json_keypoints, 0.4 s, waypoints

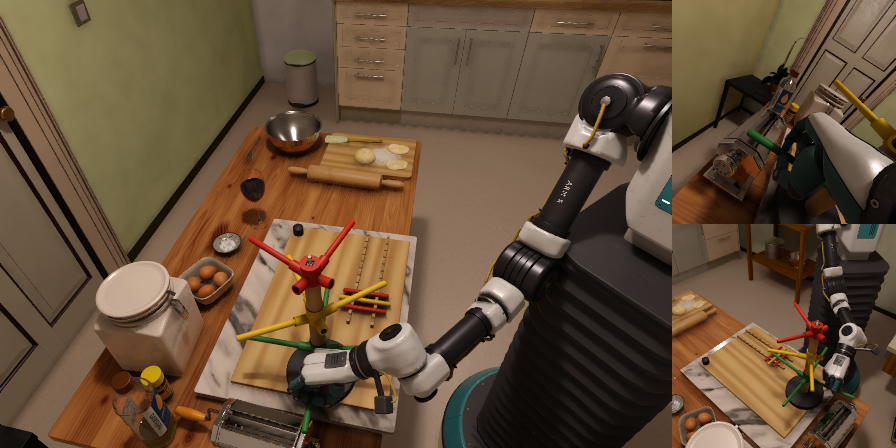R 647 -245 891, 37 -9 -92, 68 -66 34, 0, tips 19 36 106, 19 56 108, 7 45 63, -10 43 57, -22 42 51. Base. Camera 802 108 1712, -40 -61 -69, -82 58 -3
{"arm": {"points": [602.7, -234.2, 1002.2, 640.3, -238.7, 887.9, 653.9, -251.9, 894.6], "thumb": [19.2, 35.5, 106.1], "index": [18.9, 56.3, 108.1], "middle": [6.5, 44.9, 63.1], "ring": [-10.0, 43.1, 56.5], "little": [-21.6, 41.7, 51.1]}, "base": [0.0, 0.0, 0.000]}

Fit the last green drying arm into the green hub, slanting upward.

{"arm": {"points": [580.6, -227.3, 989.7, 634.9, -250.1, 884.7, 646.4, -262.6, 895.2], "thumb": [19.6, 52.0, 96.6], "index": [21.9, 40.3, 97.6], "middle": [6.5, 44.9, 62.5], "ring": [-10.1, 43.2, 56.5], "little": [-21.0, 41.7, 51.6]}, "base": [0.0, -0.1, 0.000]}
